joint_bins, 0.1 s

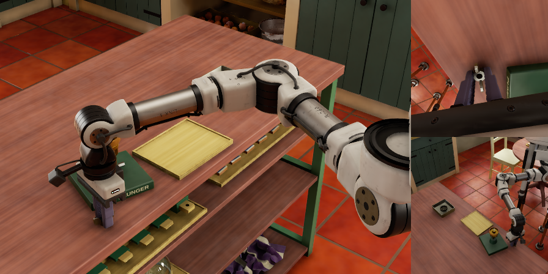R joints 54 93 -94 93 -87 85 -15, 783 -71 14, 1 0 -100, 81 -58 1, 17. Torso joints 567. Camera 337 789 851, 22 -80 -56, -96 -27 1

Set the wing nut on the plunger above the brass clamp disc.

128 130 130 128 130 130 123 0 128
